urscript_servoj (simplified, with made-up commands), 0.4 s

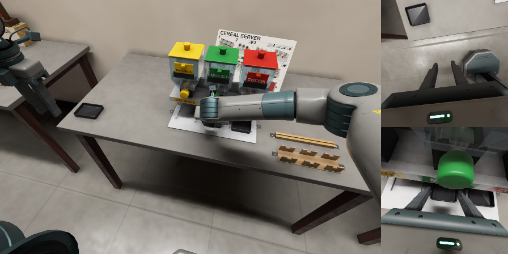R joints 83 5 -110 88 -136 71 99, 714 62 32, 60 0 -80, 1 -100 0, 89. L joints 106 88 -94 114 -85 100 -153, 431 552 237, 0 -1 -100, 1 -100 1, 43. Torso joints 650. Base. Camera 131 22 633, 64 16 -75, 24 -97 0
right: servoj([1.4502, 0.0952, -1.9190, 1.5368, -2.3812, 1.2328, 1.7245])
right: rq_move(78)
left: servoj([1.8416, 1.5376, -1.6416, 1.9832, -1.4792, 1.7468, -2.6778])
left: rq_move(170)
set_torso([0.650])
set_base([0.000, 0.000, 0.0000])

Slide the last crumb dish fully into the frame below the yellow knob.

right: servoj([1.4590, 0.0974, -1.9145, 1.5577, -2.3782, 1.2516, 1.7356])
right: rq_move(55)
left: servoj([1.8333, 1.5237, -1.6481, 1.9766, -1.4983, 1.7409, -2.6351])
set_base([0.000, 0.000, 0.0003])
